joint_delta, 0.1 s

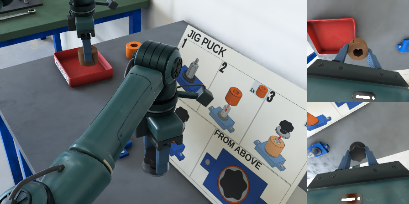R joints 110 27 -87 80 -74 105 -142, 499 -124 998, 0 0 -100, 30 -96 0, 41. L joints 144 74 -123 112 -70 102 -139, 367 364 964, 1 -1 -100, 8 -100 1, 55. Torso joints 250. Base. Camera 416 -657 1520, 11 80 -59, 99 -13 2

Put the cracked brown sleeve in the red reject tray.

R501500500500500501500490 L513576502466443559410492 B500500500
